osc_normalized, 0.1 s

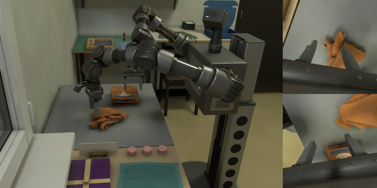R 454 -60 175, -1 0 -100, 100 3 -1, 73. L 659 91 130, 0 0 -100, 36 -93 0, 62. Base. Camera 584 1256 770, -12 -89 -43, -99 12 3

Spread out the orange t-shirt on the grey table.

[0.030, -0.012, -0.050, 0.001, -0.005, -0.093, -0.25, 0.011, -0.016, -0.024, 0.000, 0.001, -0.028, -0.05, 0.000, 0.000, 0.000]
